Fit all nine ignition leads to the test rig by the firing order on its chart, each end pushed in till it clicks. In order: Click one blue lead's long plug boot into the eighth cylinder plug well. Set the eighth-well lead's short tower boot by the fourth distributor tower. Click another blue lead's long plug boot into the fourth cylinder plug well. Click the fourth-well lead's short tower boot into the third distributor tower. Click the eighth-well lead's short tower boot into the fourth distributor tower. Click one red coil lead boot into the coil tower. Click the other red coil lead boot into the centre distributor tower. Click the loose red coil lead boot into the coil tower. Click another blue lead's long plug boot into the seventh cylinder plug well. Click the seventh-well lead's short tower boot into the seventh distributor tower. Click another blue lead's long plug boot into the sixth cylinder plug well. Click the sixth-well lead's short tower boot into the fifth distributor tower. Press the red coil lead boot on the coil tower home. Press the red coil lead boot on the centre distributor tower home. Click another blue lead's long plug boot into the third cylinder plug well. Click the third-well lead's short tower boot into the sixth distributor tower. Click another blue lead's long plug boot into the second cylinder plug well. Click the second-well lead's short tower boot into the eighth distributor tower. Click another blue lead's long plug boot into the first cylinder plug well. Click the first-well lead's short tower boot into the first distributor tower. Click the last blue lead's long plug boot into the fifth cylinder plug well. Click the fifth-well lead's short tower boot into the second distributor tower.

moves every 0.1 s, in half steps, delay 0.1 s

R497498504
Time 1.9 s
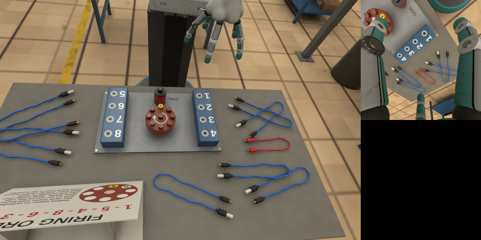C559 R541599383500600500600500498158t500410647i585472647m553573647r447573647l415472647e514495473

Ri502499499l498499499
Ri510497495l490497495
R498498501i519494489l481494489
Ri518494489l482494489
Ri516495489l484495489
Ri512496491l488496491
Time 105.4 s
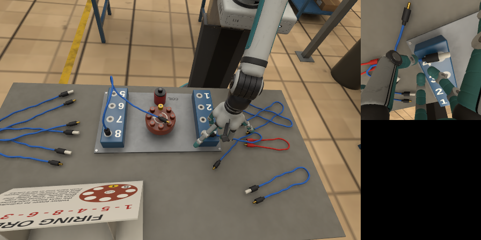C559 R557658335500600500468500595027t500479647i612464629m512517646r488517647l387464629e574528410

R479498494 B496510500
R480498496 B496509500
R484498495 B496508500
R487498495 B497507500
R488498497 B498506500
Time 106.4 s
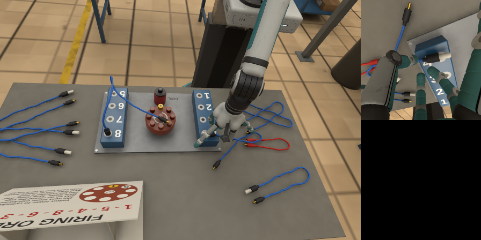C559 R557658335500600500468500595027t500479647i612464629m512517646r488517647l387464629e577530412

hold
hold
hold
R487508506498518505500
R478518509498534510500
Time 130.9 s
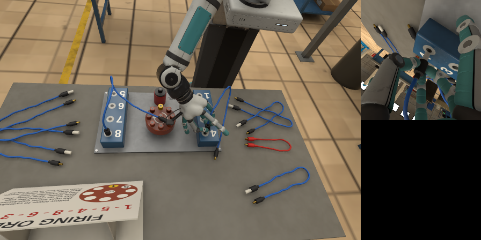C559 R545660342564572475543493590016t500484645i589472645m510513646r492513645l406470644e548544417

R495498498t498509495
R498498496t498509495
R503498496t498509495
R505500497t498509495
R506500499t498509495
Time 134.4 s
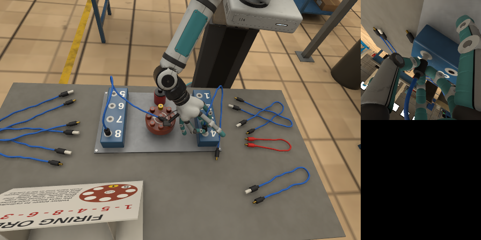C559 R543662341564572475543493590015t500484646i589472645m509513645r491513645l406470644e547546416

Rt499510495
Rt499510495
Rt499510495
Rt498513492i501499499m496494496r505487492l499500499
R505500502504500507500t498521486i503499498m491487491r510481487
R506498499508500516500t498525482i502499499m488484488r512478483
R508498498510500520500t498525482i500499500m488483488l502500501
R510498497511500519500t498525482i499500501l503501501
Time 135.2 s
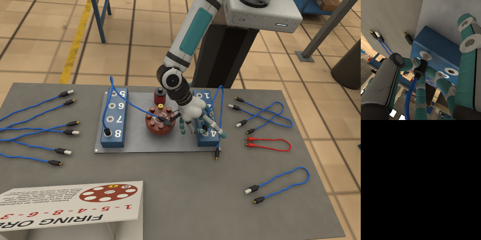C559 R544662341557579478544493589014t500485645i591470644m508512645r491512645l406470643e551543416

R508498498511500519500t498525482m489484488
R508496498510500520500t498525482i499501501r513478483l503501501
R506498499509500518500t498525482
R506500499509500513500t498525482
R504506498t498525482l501500501
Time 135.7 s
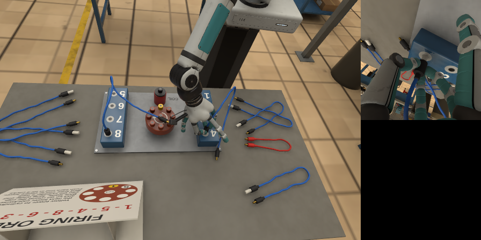C559 R545662340543589486546492589013t500485645i590471645m508512645r491512645l410471645e557539415

R501510502502500504500t498525482
R499514503t498525482m490483487
R501516502500500500500t498525483m491483488
R501516502t498525483
R499518503t498524483
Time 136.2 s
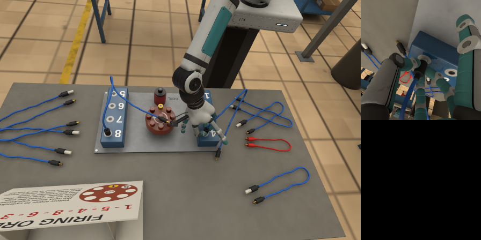C559 R545665340542590486546492589013t500486645i590471645m507512645r490512645l411471645e557540414

R499522503t498524483
R501524502t500524482m488481485r514482485
R501522502
hold
hold
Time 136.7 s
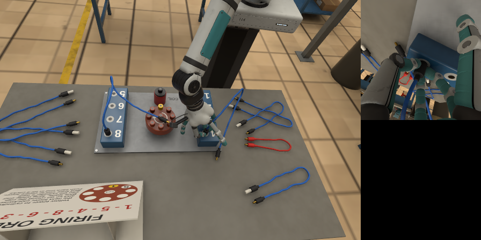C559 R545667340542590486546492589014t500486644i590471645m506513645r490513645l411471645e556542413

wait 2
Rt500518488m492484489r512485489
Rt500506497m497494497r504494497
Rt500499500m500500501r500499500
Rm501500500r500501500
Rt500499500m501500500
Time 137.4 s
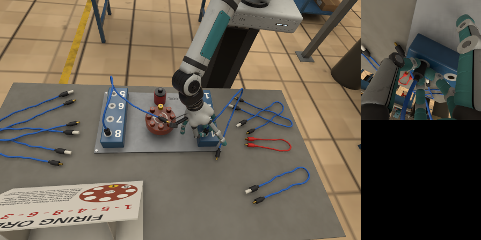C559 R545667340542590486546492589017t500485644i590471645m506515645r488514646l411471645e556542413

Rt500499500m502500500r500500499
Rm502500500r500500499
Rt500498500m503500500
R499502503
R490490507t500498501m503500501r501499499
R481474511m503500501
R478460511
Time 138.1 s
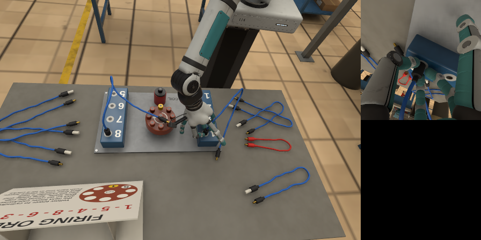C559 R543666341542590486546492589021t500483644i590471645m508515645r487517646l411471645e556541414

R478452511t500501500m499500500
R477432511i503499498m500501500l497499499
R475416512t500498501i512496493m502501501r500501501l487496492
R478418511t500496502i516494490m504501502r499502502l487496492
R485436510t500496502i515495489l487496492
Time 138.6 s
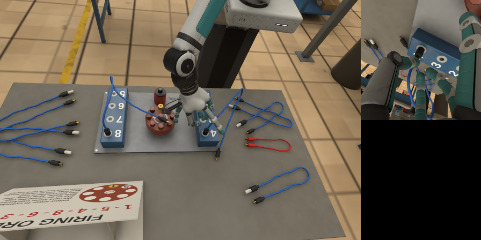C559 R537647343542590486546493589022t500482645i600468640m510516646r488516646l401468640e556531421

R492464506i510497492m502501501l488496491
Ri508498493m501501500r500501500l490497492
Rt500499500i506498495m501501500
hold
R502498499498498501500
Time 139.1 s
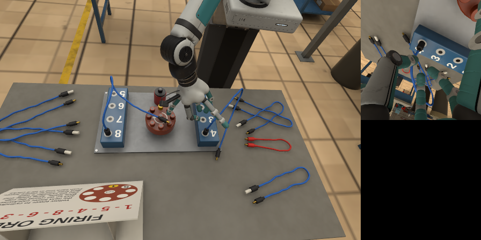C559 R536643344542590486546492589026t500479646i612464630m512517646r488517646l388464630e556529422

R505496487499484507500l499500499
R509494473498466514500
R513492458496450520500
R514490451495438522500l498499498
R518494451496432524500
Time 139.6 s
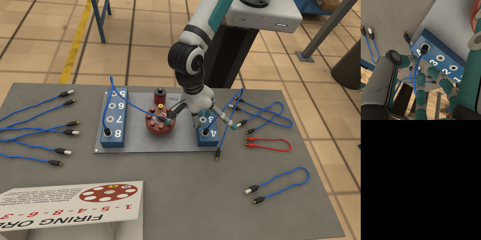C559 R538642335532595497512499599027t500479646i613463629m512517647r488517646l389464631e560534416

R523498455496432524500l498499498
R528502462495432522500
R533508468496430520500
R539514474498430519500
R541518480499430521500
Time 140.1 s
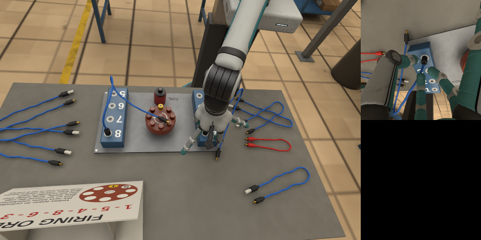C559 R545644325510599509447498585027t500479646i613463629m512517647r488517646l387463629e570540408

R545522482499430521500
R547524486500430518500
R546526489502430517500
R544526490502432517500
R537528493502436517500
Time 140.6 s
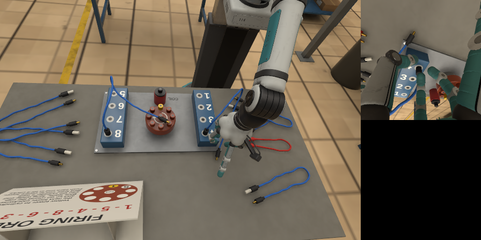C559 R557651320486599508407484533027t500479646i613463629m512517647r488517646l387463629e582541404

R530530497503442514500
R527550505502460508500
R526572512500480504500
R515574517
R507562519
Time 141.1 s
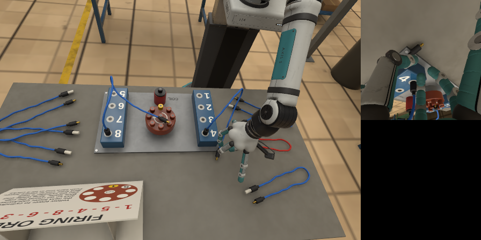C559 R564667322476597504403476502027t500479646i613463629m512517647r488517646l387463629e587545401

R503534514
R501510506500500500500
R498498501
hold
hold
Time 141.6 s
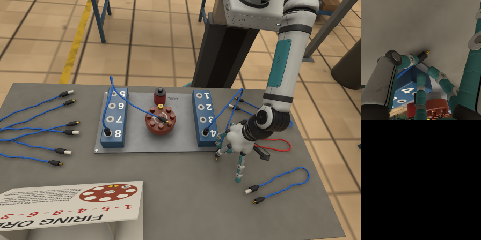C559 R564672323476597504403476502027t500479646i613463629m512517647r488517646l387463629e587547400

hold
R497498504
hold
R496496502
hold
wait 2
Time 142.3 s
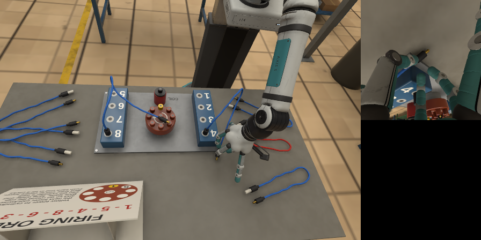C559 R564671323476597504403476502027t500479646i613463629m512517647r488517646l387463629e587547400

R494518501498496501500
R487534502496492500500
R487534502496494500500
R492526502
R495522503498498501500
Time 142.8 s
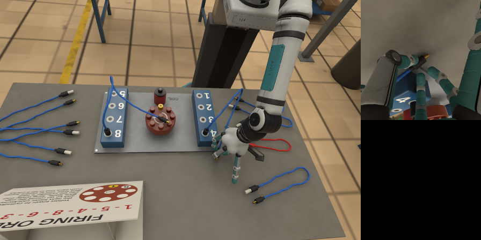C559 R561678323476597501403476499026t500479646i613463629m512517647r488518646l387463629e586551399

R495520504
R498514505r498500501
Rr496500501
Rr495499501
Rr495499501
Rt500501501m499498500r497497501
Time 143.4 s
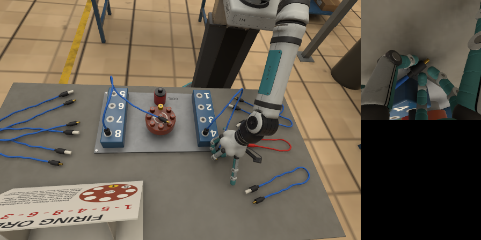C559 R561681322475597500403475498026t500479646i613463629m512517647r490518646l387463629e586553398

Rt500504500m497496500r500495500
Rt500508500m495493500r501494500
Rt500505500m497496500r501494500
Rt500505500m497495500r501495500
Rt500502499m499498499r500497499
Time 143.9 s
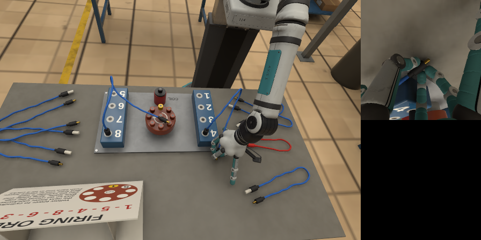C559 R561681323475597500403475498015t500484647i613463629m509513648r492513647l387463629e586553399

Rt500506497i497501502m496495497r502495497l502501502
Rt500510494i494502505m494492494r504492495l505502505
Rt500511493i494502505m494491494r504492495l507502506
Rt500512494i494502505r504491495l507502506
Rt500511494i494502505l506502505
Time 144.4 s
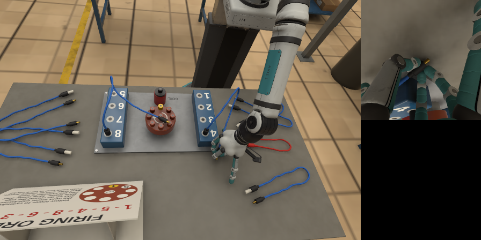C559 R561681323475597500403475498013t500486646i606465634m508512647r493513646l393465635e586552399

Ri494502504l506502505
R499498503i494502504l505502504
R498490501i494502504
R499476498i493502504
R500458496t500509495i493502504m495492496r503492496l501500501
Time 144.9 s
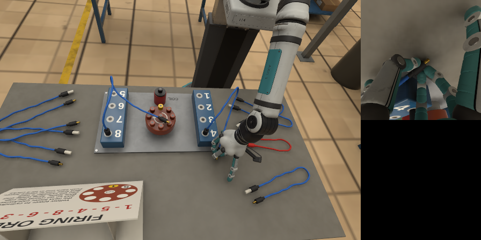C559 R561679323475597500403475499013t500486646i597468641m508512647r493512646l399468640e586551399

R499448494t500508496i493502504m496494497r502493497
R498442492i494502503
R499446494
R501466497m497493496
hold
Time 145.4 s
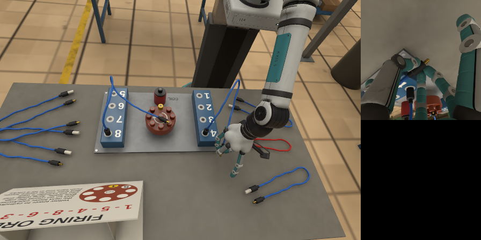C559 R561667321475597500403475499013t500485647i589471645m508512647r492512647l400468640e586544402

hold
hold
R498498501
hold
hold
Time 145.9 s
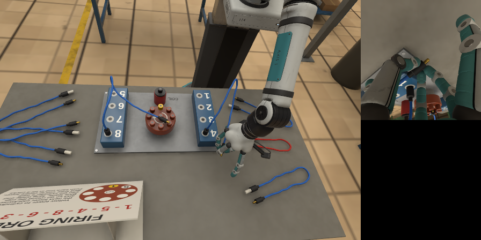C559 R561667321475597500403475499013t500485647i589471645m508512647r493512647l400468640e586544402

hold
hold
hold
R506478504509486500500
R514456506521470501500
R524444513527458500500
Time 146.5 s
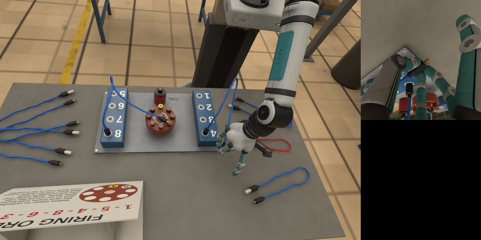C559 R563662321475597504404476486013t500485647i589471645m508512647r493512647l400468640e587543402

R530446521531452500500t500510494r504492495
R540446532535446498500t500511494m496492496
R550452542538444497500m496492495r505491494l501500500
R549458554540444496500t500511494r504491495
R542464559539442499500l502501501
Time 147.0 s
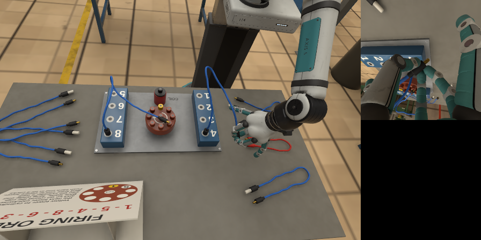C559 R574649331470593522425491435012t500485647i589471645m508511647r493512646l402468641e595537405

R531472567531444514500l504502503
R519476575521444530500l505502503
R507480579514440533500
R498484579513438531500l501500500
R486486576511438528500l501500500
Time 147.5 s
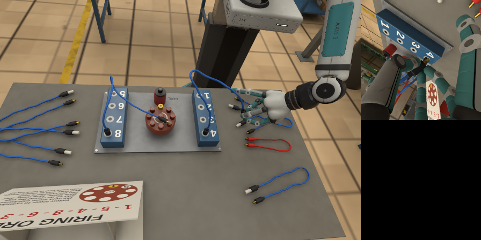C559 R578642351438577514474496404012t500486646i589471645m508511646r493512646l407470643e606523415

R473486571511442523500l502501501
R456486569505452520500t500508496m498495498r502493497l503501501
R441486562500462518500l503501501
R428488553497468517500r502493496l503501501
R420490541496470515500m497494497
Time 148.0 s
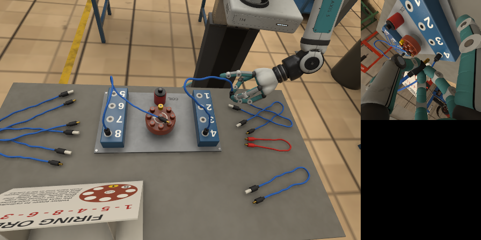C559 R564639367424564485518499402013t500486646i589471645m508512647r493513647l410471645e604511428

R417492527500474513500
R416496515502478513500t500510495m497493496r503492496
R414500498503486510500t500508495m498496497r502493496
R414502484503492505500t500503499i501500500m497497498r503497499l499500500
R415502472504494505500t500501500i502499499m496498499r503498499l498499499
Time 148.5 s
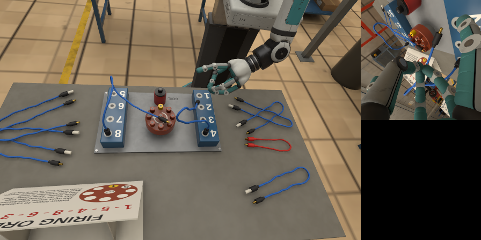C559 R544638369422557473535503406001t500493642i589471645m507506644r493507644l411471645e595510429

R418504469504496505500t500496504i523492484m500503502r500502502l477492484
R423512466504496505500t500497502i522493485m499502501r500502501l478493485
R429516464504494505500t500502499i513496491m496498498r503498498l487496491
R440522465504494505500t500499501i507498494m499502501r500501501l493498494
R450528467504496503500t500502499i501500499m498499499r502498499l499499499
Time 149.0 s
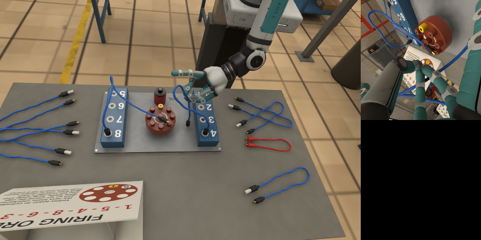C559 R521642358421555472539509409002t500492644i609464632m506507645r493507645l390465632e582517422

R460530468504496503500t500505497i496501503m496496497r505496497l504501503
R466528472t500498502i502499498m500502501r501501501l498499499
R481518485501498502500
Ri504499497
R501498502
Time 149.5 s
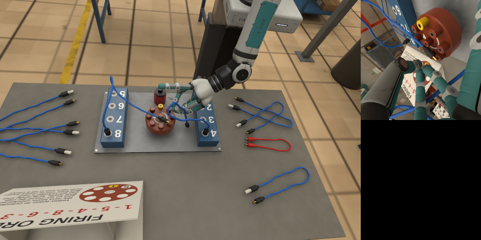C559 R514648352421554471541512410006t500490647i612463629m507509647r493509647l388463629e577524417

Rt500499500
Rm499500500
hold
hold
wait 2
R504494505511510495500t500497500m501503500r499502500
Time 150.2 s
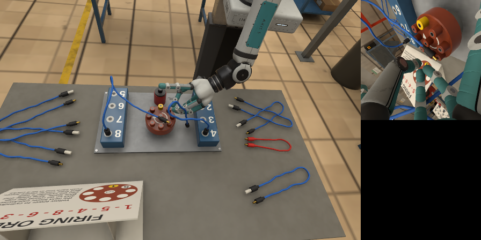C559 R514648352421554471541512410007t500489647i613463629m507509647r493509647l387463629e577524417

R509490509522518489500t500493500m503505500r497505500
R512486510526520481500t500491500m505508500r495508500
R512484512527522473500t500493500
R513482514525520465500t500496500
R515482517521514456500
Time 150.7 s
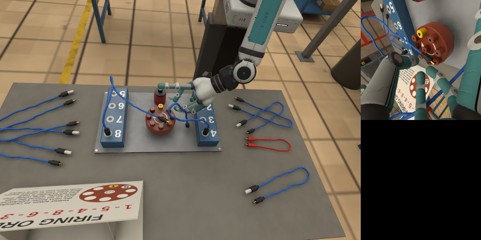C559 R517646355429570497529526408024t500480647i613463629m512516647r488516647l387463629e578521419

R514480520513510449500
R515480522502502445500
R515480522491496444500
R512482521482494453500
R509484518479492466500
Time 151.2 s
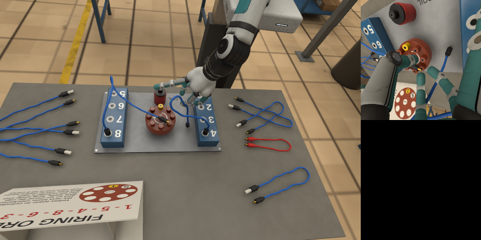C559 R523642360469595501537513408026t500479647i613463629m512517647r488517647l387463629e572513430

R506490513485494478500
hold
hold
R499498503
hold
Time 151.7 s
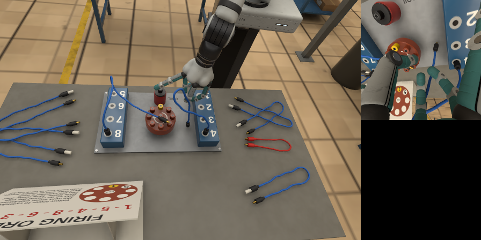C559 R525641362481598492541500409026t500479647i613463629m512517647r488517647l387463629e571511434

hold
hold
R500498504
hold
hold
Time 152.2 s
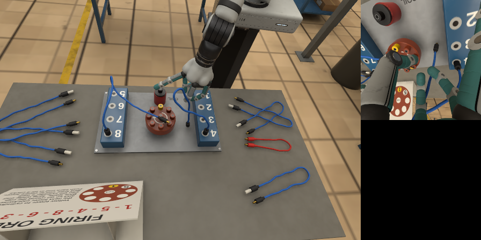C559 R524641362481598492541500409026t500479647i613463629m512517647r488517647l387463629e571511434

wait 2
R501498502
R503498501 B500499500
R505498502 B500498500
R505498502 B500497500
R506498504 B500497500
R508498503 B501496500
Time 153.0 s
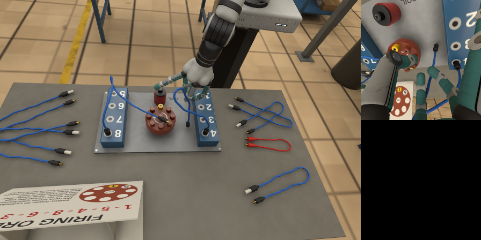C559 R525641362481598492541500409026t500479647i613463629m512517647r488517647l387463629e571510434

R510498502 B501495500
R510498502 B500494500
R511498504 B500494500
R512498503 B501494500
R516500501 B501493500
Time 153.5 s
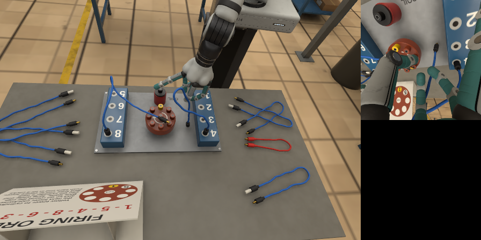C559 R524640362481598492541500409026t500479647i613463629m512517647r488517647l387463629e569510435

R516500501 B500492500
R517498503 B500491500
R518498505 B501491500
R520498504 B501490500
R521498503 B501490500
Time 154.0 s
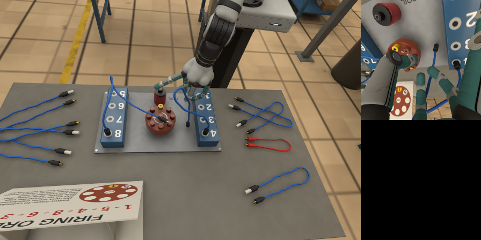C559 R525641362481598492541500409026t500479647i613463629m512517647r488517647l387463629e566509435

R521498503 B501489500
R521498503 B501488500
R523498502 B501488500
R524498504 B501488500
R527500505 B501487500
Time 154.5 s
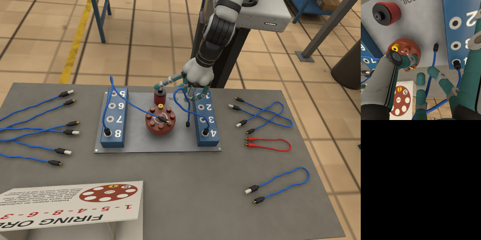C559 R525640362481598492541500409026t500479647i613463629m512517647r488517647l387463629e563507435

R527500505 B501486500
R526498503 B501486500
R529498504 B501486500
R530498503 B501485500
R529498504 B501485500
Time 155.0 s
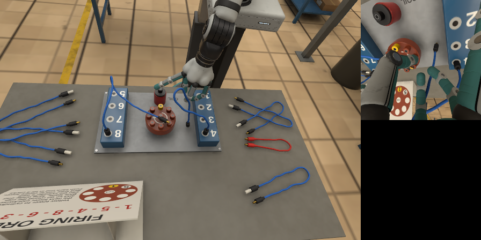C559 R525641362481598492541500409026t500479647i613463629m512517647r488517647l387463629e558506435

R529498504 B501485500
R531500505 B501484500
R531500505 B501484501
R530498503 B501484501
R532498502 B501484500
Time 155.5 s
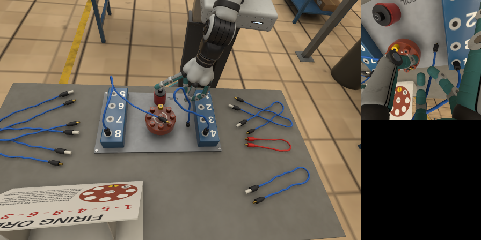C559 R525641362481598492541500409026t500479647i613463629m512517647r488517647l387463629e553505435

R533498504 B502483500
R533498504 B502483500
R533498504 B501483500
R533498504 B501483500
R534498506 B501483500
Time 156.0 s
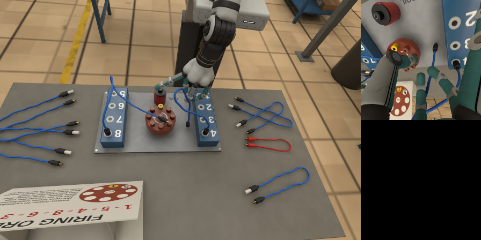C559 R525640362481598492541500409026t500479647i613463629m512517647r488517647l387463629e548504436

R533500504 B501483500
R533500504 B501483500
R533498504 B502483500
R533498504 B502482500
R532498502 B501482500
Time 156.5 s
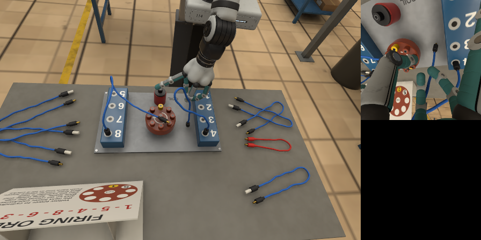C559 R525640362481598492541500409026t500479647i613463629m512517647r488517647l387463629e542504436

R531498505 B501483500
R531498505 B501483500
R533500504 B501483500
R533500504 B502484500
R531498505 B502484500
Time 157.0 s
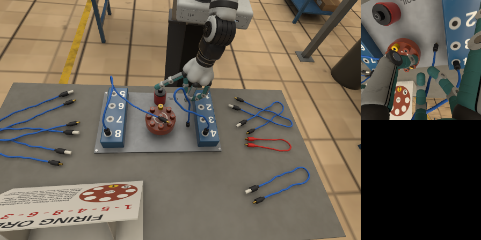C559 R525641362481598492541500409026t500479647i613463629m512517647r488517647l387463629e536504435

R530498503 B501484500
R529498506 B501484500
R529498506 B501484500
R529500504 B501484500
R528500502 B501485500
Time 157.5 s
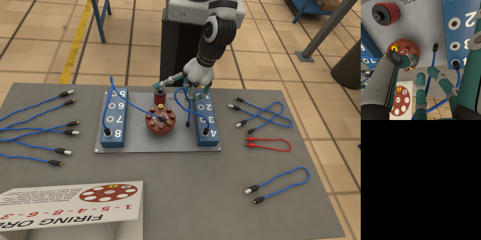C559 R525640362481598492541500409026t500479647i613463629m512517647r488517647l387463629e531503435

R526498503 B501486500
R527498505 B501486500
R527498505 B501486501
R524498504 B501487501
R523498502 B501487500
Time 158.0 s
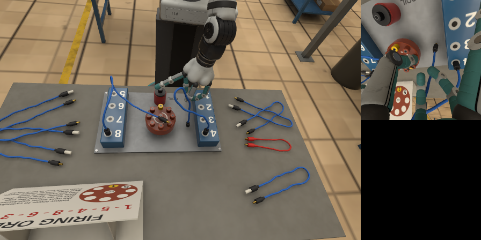C559 R525641362481598492541500409026t500479647i613463629m512517647r488517647l387463629e526504435

R523498502 B501487499
R521498503 B501488500
R520498504 B501489500
R521498503 B501489500
R520498504 B501490500
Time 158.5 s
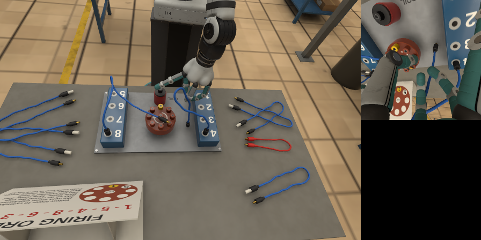C559 R525641362481598492541500409026t500479647i613463629m512517647r488517647l387463629e522504434

R517498503 B501490500
R517498503 B501491500
R514498502 B501491500
R512498503 B500492500
R511498504 B500493500
